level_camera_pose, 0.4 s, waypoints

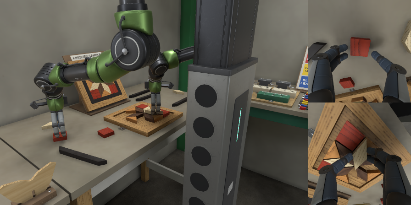R -1 374 956, -2 100 -2, 12 -1 -99, 31, tips 0 -24 145, 12 24 147, -12 24 147. L -372 387 780, 0 100 0, -36 0 93, 56, tips 0 37 145, 12 -36 147, -12 -36 147. Base. Camera 426, 0 34 94, 100 1 0
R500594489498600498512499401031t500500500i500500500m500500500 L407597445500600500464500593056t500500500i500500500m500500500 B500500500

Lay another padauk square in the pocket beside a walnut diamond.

R500594489498600498512498401016t500504499i500497499m500498500 L407600445500600500464500593060t500502500i500498500m500498500
